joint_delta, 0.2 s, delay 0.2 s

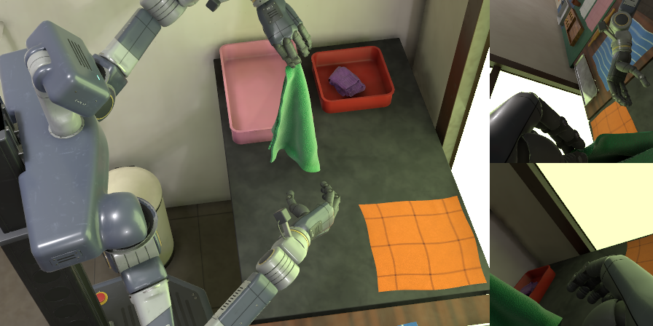R joints 83 56 -92 112 93 -28 42, 492 -131 183, 15 95 -29, 99 -15 4, 62, tips 15 8 124, 21 85 126, 4 85 126, -13 85 121, -28 88 109. L joints 31 108 -53 68 115 -85 -52, 528 54 418, 39 -16 -91, 11 99 -12, 0, tips 18 -38 125, 22 -54 127, 7 -50 126, -13 -47 122, -28 -49 110. Torso joints 466. Base. Camera 110 -959 1429, 17 60 -78, 94 -33 -5

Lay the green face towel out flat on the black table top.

R484466488495479545547501t500500500i500500500m500500500r500500500l500500500 L476491534481479460485500t502465483i497523489m498510494r500500500l500500500 B500500500
